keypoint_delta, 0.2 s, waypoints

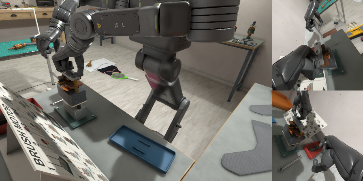R -356 282 694, -5 95 -30, -15 -31 -94, 33, tips 15 13 109, 15 80 110, 7 43 74, -10 40 66, -22 39 59. L -208 281 533, 0 100 -1, 87 0 -49, 1, tips 18 -35 106, 19 -55 108, 7 -45 62, -10 -42 56, -22 -42 51. Base. Camera 1303, 3 52 85, 100 -6 0

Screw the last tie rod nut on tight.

R500500500500501504499499496t500500500i500500500m500500500r500500499l500500500 L501501502493500494504500506t501494497i501508495m500500500r500500500l500500500 B500500500
